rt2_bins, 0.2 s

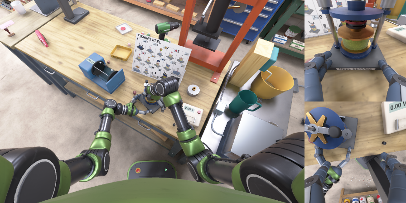R 468 -19 1065, -1 -2 -100, -58 -81 3, 121, tips 0 -70 146, 12 68 147, -12 68 146. L 532 40 934, 58 -68 -45, -79 -61 -7, 112, tips 0 65 145, 12 -64 146, -12 -64 147. Base. Camera 93 -2 1802, 46 -1 -89, -2 -100 0

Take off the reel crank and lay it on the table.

0 159 128 147 129 126 118 10 128 128 128 128 128 128 128 128 128 128 128 128 128 128 128 33 128 128 128 128 128 128 128 128 127 128 128 128
